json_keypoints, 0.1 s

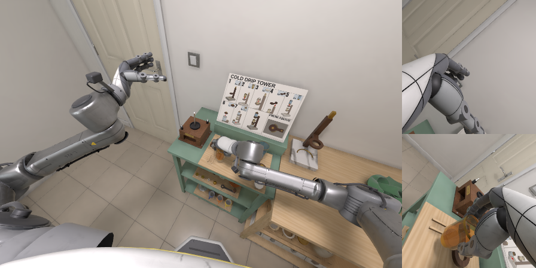R 581 -14 121, 33 3 -94, 49 85 20, 48, tips 13 18 134, 25 81 136, 7 82 135, -11 45 61. L 580 244 543, 64 -77 1, -76 -64 -14, 104, tips 9 10 133, 25 -112 135, 7 -113 135, -11 -113 131. Base. Camera 133 15 749, 66 11 -75, 17 -99 0
{"right": {"points": [541.4, -17.6, 234.5, 564.7, -42.9, 114.6, 597.7, 14.8, 128.0], "thumb": [13.1, 17.6, 134.2], "index": [25.4, 80.9, 135.5], "middle": [6.5, 82.3, 135.2], "ring": [-10.6, 45.3, 61.1]}, "left": {"points": [503.4, 336.4, 542.0, 533.3, 205.0, 534.5, 627.2, 283.6, 551.7], "thumb": [8.8, 9.9, 133.1], "index": [24.9, -112.5, 134.8], "middle": [6.5, -112.6, 135.3], "ring": [-11.4, -113.2, 131.3]}, "base": [0.0, 0.0, 0.000]}

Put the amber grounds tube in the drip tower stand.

{"right": {"points": [548.0, -40.9, 276.6, 573.5, -61.7, 158.2, 602.1, -18.0, 168.7], "thumb": [14.2, 33.6, 132.2], "index": [24.5, 73.6, 134.5], "middle": [6.6, 75.2, 133.5], "ring": [-10.6, 45.5, 60.8]}, "left": {"points": [503.3, 336.1, 542.1, 533.3, 204.7, 534.4, 627.2, 283.3, 551.9]}, "base": [-0.1, 0.0, 0.000]}
